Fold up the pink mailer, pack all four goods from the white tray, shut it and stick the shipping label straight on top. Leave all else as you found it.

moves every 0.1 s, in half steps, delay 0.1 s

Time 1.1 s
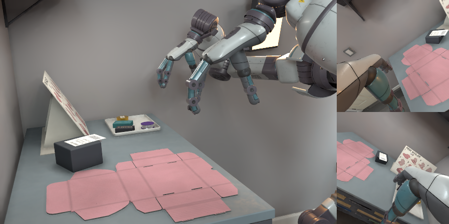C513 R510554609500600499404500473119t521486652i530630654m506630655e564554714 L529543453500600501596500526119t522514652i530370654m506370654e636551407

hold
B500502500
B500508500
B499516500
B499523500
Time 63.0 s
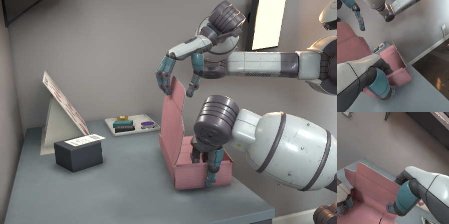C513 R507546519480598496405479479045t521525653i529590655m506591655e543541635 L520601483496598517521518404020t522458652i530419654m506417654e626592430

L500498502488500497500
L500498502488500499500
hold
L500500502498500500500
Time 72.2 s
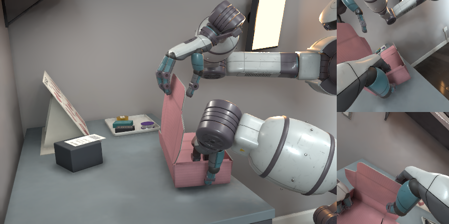C513 R507546519480598496405479479045t521525653i529590655m506591655e543541635 L521601483494597523521524405007t522451650i530425654m506422654e628593430

L500498502496500498500
L500498502490500497500
L500498504488500497500
L500500502488500497500
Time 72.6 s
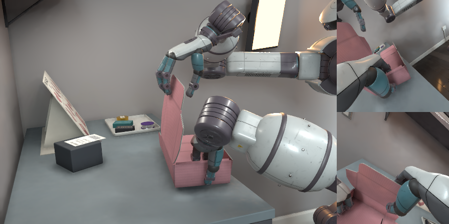C513 R507546519480598496405479479045t521525653i529590655m506591655e543541635 L520601483496598519521519404007t522451650i530425654m506422654e626592430

L500500502488500497500
L498498502488500499500
L500498504488500499500
L500500502488500497500
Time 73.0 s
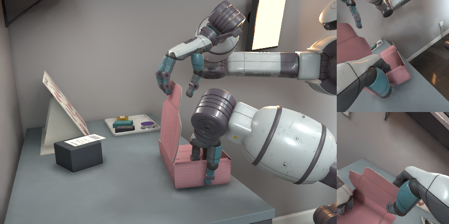C513 R507546519480598496405479479045t521525653i529590655m506591655e543541635 L520601483498599510521510403007t522451651i530425654m506423654e624590430

hold
hold
L500500500
Lt502481493i499519493m500510496
L500500500498500500500t501484494i499516494
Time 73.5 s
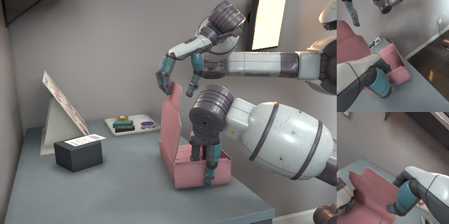C513 R507546519480598496405479479045t521525653i529590655m506591655e543541635 L520601483499600506522506403007t522451651i530425654m506423654e623589430

L500500502496500500500t501488496i499513495m500508497
L500500504494500499500t501491497i499511496m501506497
L500500504492500499500t500493498i500509497m501505498
L500500504492500499500t500495499i500508498m501504498
